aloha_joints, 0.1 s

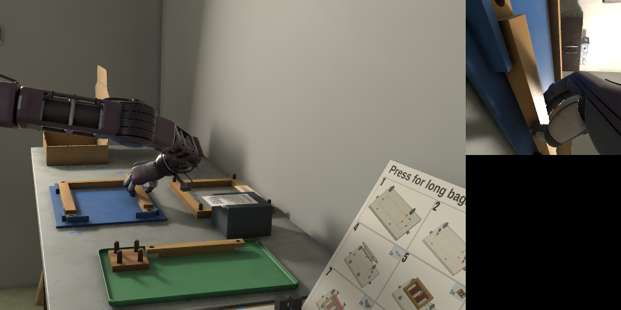R joints 77 65 -101 63 155 -75 -163, 490 -320 28, 53 43 -73, -58 81 6, 18, tips 12 24 104, 19 54 105, 4 54 105, -9 36 47, -18 35 43. Torso joints 596. Base. Camera -875 -965 474, 94 27 -22, 29 -96 5
[1.336, 1.130, -1.764, 1.102, 2.703, -1.312, -2.840, 0.22, 0.012, 0.024, 0.104, 0.019, 0.054, 0.105, 0.004, 0.054, 0.105, -0.009, 0.036, 0.047, -0.018, 0.035, 0.043, 0.596, 0.000, 0.000, 0.000]

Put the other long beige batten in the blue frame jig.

[1.311, 1.114, -1.746, 1.049, 2.747, -1.372, -2.851, 0.04, 0.017, 0.053, 0.091, 0.017, 0.039, 0.100, 0.004, 0.039, 0.098, -0.009, 0.036, 0.047, -0.018, 0.035, 0.043, 0.596, 0.000, 0.000, 0.000]
